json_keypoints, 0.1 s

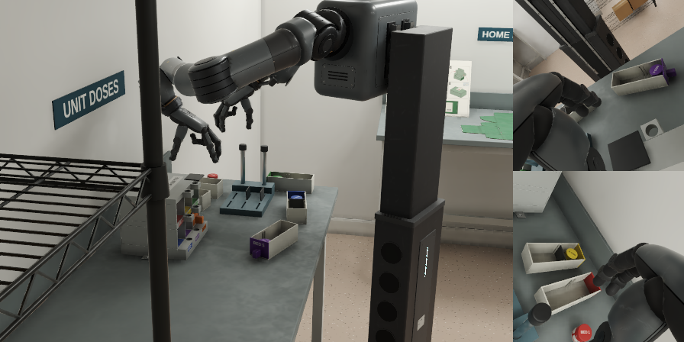R 516 -32 221, 1 -1 -100, 58 82 0, 72, tips 17 3 124, 28 91 125, 6 91 124, -13 40 67. L 390 308 225, 0 0 -100, 83 55 0, 96, tips 17 13 122, 29 -105 124, 6 -105 125, -13 -40 66. Base. Camera -805 1634 771, 57 -76 -31, -80 -60 0
{"right": {"points": [515.0, -31.5, 340.8, 489.8, -69.9, 220.8, 542.6, 4.9, 220.7], "thumb": [17.2, 2.8, 123.8], "index": [27.6, 90.8, 124.6], "middle": [5.6, 90.7, 124.4], "ring": [-13.1, 40.2, 66.6]}, "left": {"points": [390.1, 307.5, 344.9, 438.0, 339.5, 224.8, 341.2, 275.6, 225.1], "thumb": [17.3, 12.6, 122.0], "index": [28.9, -104.7, 123.9], "middle": [5.6, -105.4, 124.6], "ring": [-13.1, -40.0, 66.4]}, "base": [0.0, 0.0, 0.000]}

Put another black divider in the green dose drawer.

{"right": {"points": [514.9, -31.5, 340.8, 489.7, -70.0, 220.8, 542.6, 5.0, 220.7], "thumb": [17.0, 2.5, 123.8], "index": [27.6, 91.5, 124.6], "middle": [5.6, 91.2, 124.4], "ring": [-13.1, 40.6, 66.3]}, "left": {"points": [390.0, 307.5, 344.9, 434.1, 337.0, 224.8, 345.2, 278.3, 225.0], "thumb": [17.3, 3.6, 124.0], "index": [27.9, -97.7, 124.9], "middle": [5.6, -100.9, 124.8], "ring": [-13.1, -39.9, 66.6]}}
